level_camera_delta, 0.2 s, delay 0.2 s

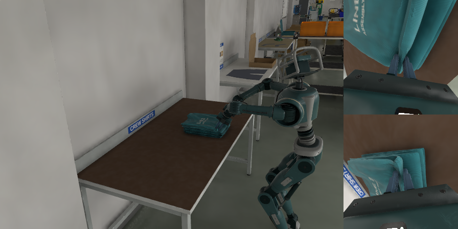R 398 953 2267, -46 86 20, 79 51 -35, 14. L 319 953 2094, -46 86 20, 79 50 -34, 14. Base. Camera 1829, -2 37 93, 100 5 0

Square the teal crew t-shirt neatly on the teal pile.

R495501503499500500492 L495501502500500500492 B500500500
